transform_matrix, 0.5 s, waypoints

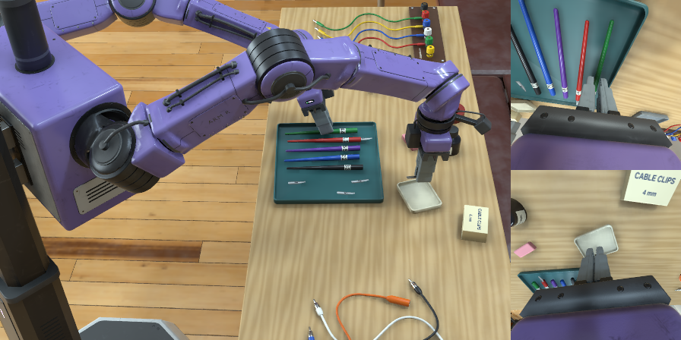R 576 -457 63, -5 5 -100, -60 -80 -1, 6. L 575 -183 28, 24 -21 -95, 66 75 0, 11. Camera -335 -1138 1074, 45 60 -66, 77 -64 -6
right matrix: 0.794 -0.605 -0.055 0.576 -0.603 -0.796 0.048 -0.457 -0.073 -0.005 -0.997 0.063; gripper: 0.006
left matrix: -0.714 0.659 0.237 0.575 0.625 0.752 -0.208 -0.183 -0.315 0.000 -0.949 0.028; gripper: 0.011

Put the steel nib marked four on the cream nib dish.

right matrix: 0.796 -0.603 -0.055 0.571 -0.601 -0.798 0.044 -0.472 -0.070 -0.002 -0.998 0.035; gripper: 0.000
left matrix: -0.686 0.683 0.251 0.560 0.640 0.731 -0.238 -0.201 -0.346 -0.003 -0.938 0.054; gripper: 0.018
